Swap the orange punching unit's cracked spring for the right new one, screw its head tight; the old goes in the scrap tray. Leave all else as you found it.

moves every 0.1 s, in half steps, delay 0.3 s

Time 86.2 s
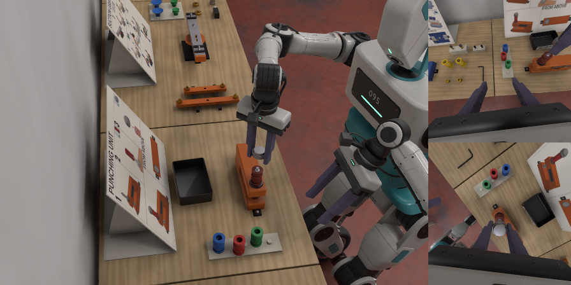C544 R531741484500600500416500554039e544694555 L563741441448585489479500598072e637720395

R482502538491510508500 L471504533499506501500
R473504561485516511500 L455506557499512501500
R468506576484520515500 L444508573499516504500
R465506584483522517500 L437510580500518506500
R464504589484522518500 L438510582500518506500
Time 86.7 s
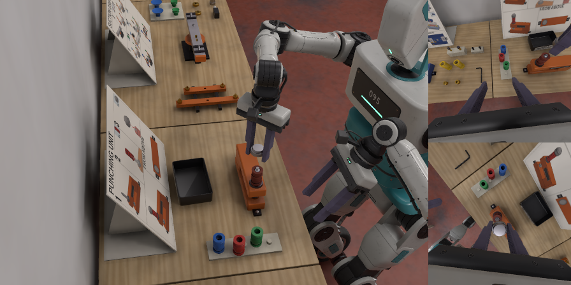C544 R530741488496600497418499557039e541694562 L560742444447584490481500598072e633720396

R463504590486522519500 L437510583500518506500
R463506590486522519500 L437510583500518506500
R463506590486522519500 L438508579500516506500
R463504590487522521500 L444508573500516506500
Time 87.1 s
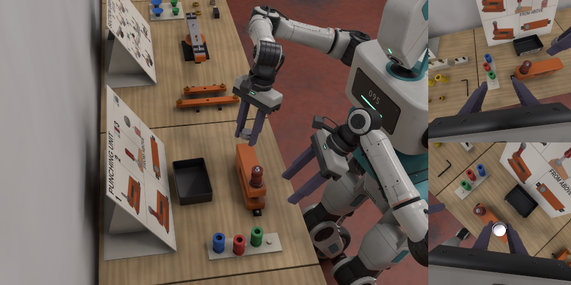C544 R523742503484598486427498568039e537697588 L549744459445583496492500600072e616721404

R463502587489522522500 L457506558500514506500
R467502580490520520500 L471504539500508503500
R476502564494516516500 L486502519500504503500
R481502545496512510500e525506544
